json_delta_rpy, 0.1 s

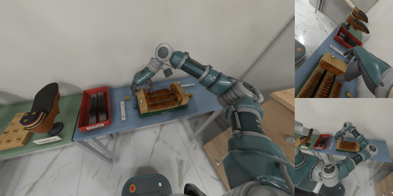R 508 -25 926, 2 0 -100, -11 99 0, 65, tips 15 0 125, 20 96 126, 4 63 113, -10 40 66, -21 39 60. Base. Camera 132 -11 1300, 66 -7 -75, -11 -99 0

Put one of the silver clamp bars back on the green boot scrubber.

{"arm": {"grip": 0.74, "middle": {"middle_x": 1.0, "middle_y": -0.2, "middle_z": -3.8}}}
